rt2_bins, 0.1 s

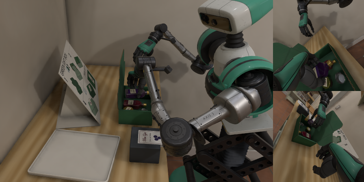R 424 -333 143, 27 0 -96, 49 86 14, 30, tips 15 25 124, 21 69 125, 4 70 125, -12 70 122, -28 72 109. L 438 -61 120, 13 -3 -99, -12 99 -4, 47, tips 15 -16 124, 21 -78 125, 4 -78 126, -13 -78 121, -28 -73 109. Base. Camera 432 921 671, 1 -87 -49, -100 -4 4

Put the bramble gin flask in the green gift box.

0 128 128 128 128 128 128 175 128 128 128 128 128 128 128 128 128 128 128 128 128 128 128 129 118 128 128 128 120 171 128 128 128 128 128 128 128 128 128 128 128 128 128 128 128 128 128 128
